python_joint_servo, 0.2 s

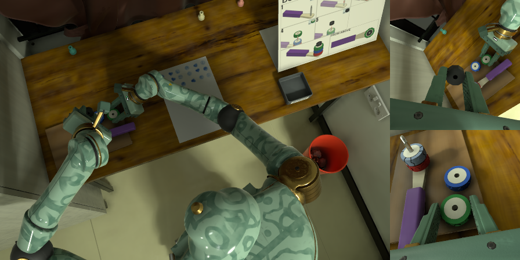R joints 68 6 -46 53 -120 70 -71, 669 34 26, 22 76 -61, 96 -29 -1, 45. L joints 112 33 -68 107 -146 107 139, 581 95 337, 68 -21 -70, -73 -28 -63, 25. Torso joints 251. Base. Camera 167 58 1223, 22 -17 -96, -63 -78 0
right.servo_j([1.193, 0.111, -0.803, 0.930, -2.090, 1.214, -1.233])
right.gripper.move(0.045)
left.servo_j([1.960, 0.576, -1.192, 1.860, -2.541, 1.868, 2.430])
left.gripper.move(0.025)
torso.move(0.251)
base.move(0.000, 0.000, 0.000)

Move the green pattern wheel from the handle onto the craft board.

right.servo_j([1.194, 0.110, -0.803, 0.928, -2.090, 1.214, -1.234])
right.gripper.move(0.067)
left.gripper.move(0.014)
